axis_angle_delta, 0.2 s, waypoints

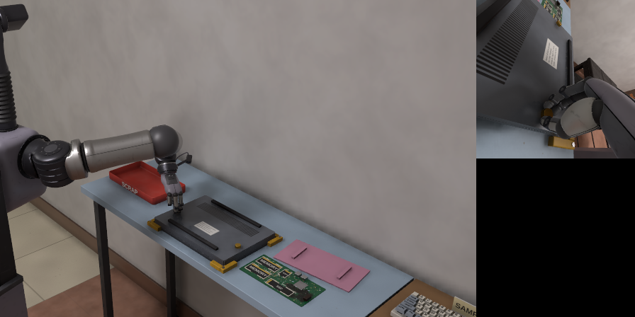R 439 -268 42, 0 0 -100, -63 -77 -1, 9, tips 12 28 104, 21 49 106, 5 51 105, -9 36 47. Base. Camera -874 -1254 991, 78 45 -43, 51 -86 3

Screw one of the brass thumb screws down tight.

position: 0.0 0.1 0.0; rotation: 0.00 0.01 -1.00 14.8; gripper: 0.0; thumb: 0.4 1.4 -0.5; index: -0.2 -0.8 -0.3; middle: 0.0 -1.1 -0.5; ring: 0.0 0.0 0.0
base: 0.0 0.0 0.0
